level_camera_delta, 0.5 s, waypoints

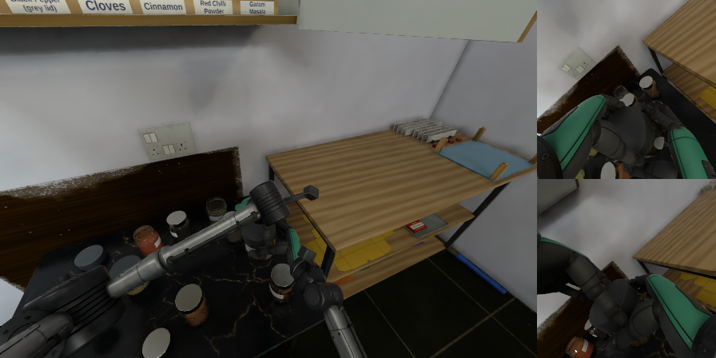R -17 481 357, -87 27 40, 42 -1 91, 96, tips 15 -16 122, 21 108 123, 4 108 124, -13 108 120, -27 99 105. L -23 450 360, 0 100 0, 38 0 -92, 85, tips 15 4 125, 21 -95 125, 4 -96 125, -12 -91 122, -28 -90 109. Base. Head 0 36. Camera 1404, 0 62 79, 100 0 0

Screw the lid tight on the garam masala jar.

R500499501500500500479t501514503i500485502m499488501r500485501l499495503 L500499499499499500484t500456500i498530499m501517499r502506500l500500500 B500500500
